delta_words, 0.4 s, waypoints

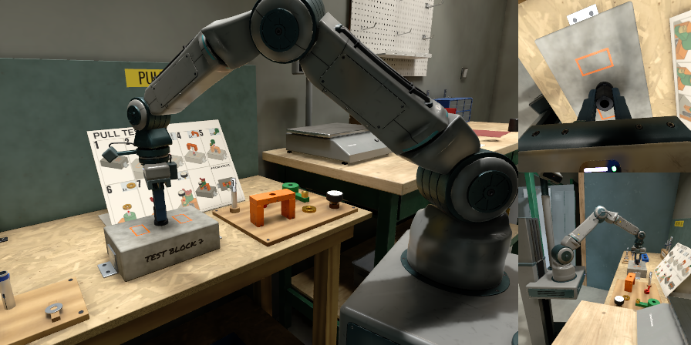R -233 269 681, 0 100 0, -40 0 92, 24. Base. Camera 355, -1 25 97, 100 2 0

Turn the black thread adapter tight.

R right 0 cw 40 close 24 B500500500
